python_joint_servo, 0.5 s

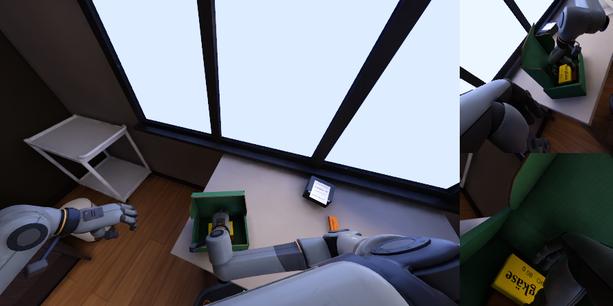R joints 13 31 -80 107 -21 -85 98, 366 -34 833, 3 -5 -100, 98 -21 4, 66, tips 16 3 123, 27 85 125, 6 86 124, -16 86 121. L joints -23 59 9 139 82 -71 -38, 369 267 1029, 0 1 -100, -40 92 1, 31, tips 16 -23 123, 26 -70 124, 6 -71 125, -15 -71 121. Torso joints 791. Base. Head -14 46. Camera 128 -20 1547, 67 -17 -72, -25 -97 0
right.servo_j([0.231, 0.533, -1.391, 1.863, -0.368, -1.491, 1.708])
right.gripper.move(0.066)
right.move_thumb(0.016, 0.003, 0.123)
right.move_index(0.027, 0.085, 0.125)
right.move_middle(0.006, 0.086, 0.124)
right.move_ring(-0.016, 0.086, 0.121)
left.servo_j([-0.400, 1.027, 0.162, 2.424, 1.432, -1.241, -0.655])
left.gripper.move(0.031)
left.move_thumb(0.016, -0.023, 0.123)
left.move_index(0.026, -0.070, 0.124)
left.move_middle(0.006, -0.071, 0.125)
left.move_ring(-0.015, -0.071, 0.121)
torso.move(0.791)
base.move(0.000, 0.000, 0.000)
head.move(-0.251, 0.801)

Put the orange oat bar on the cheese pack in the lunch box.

right.servo_j([0.181, 0.617, -1.406, 2.150, -0.411, -1.679, 1.648])
right.gripper.move(0.063)
right.move_thumb(0.016, 0.008, 0.123)
right.move_index(0.027, 0.086, 0.125)
right.move_middle(0.006, 0.087, 0.124)
right.move_ring(-0.016, 0.087, 0.121)
left.servo_j([-0.402, 1.026, 0.160, 2.426, 1.429, -1.239, -0.655])
torso.move(0.792)
